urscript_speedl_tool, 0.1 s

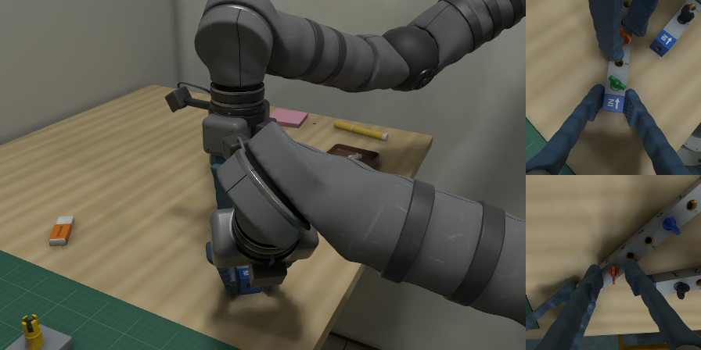R -28 363 566, 0 100 0, 38 0 92, 29. L -12 387 487, -11 81 57, 98 0 19, 24. Camera 1207, 1 46 89, 100 -1 0

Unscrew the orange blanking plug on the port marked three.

speedl(in_tool([0.000, 0.001, -0.004, 0.00, 0.01, 2.04]), a=5) # right
rq_move(195) # right
speedl(in_tool([0.000, 0.000, 0.000, 0.00, 0.00, 0.00]), a=5) # left
rq_move(255) # left
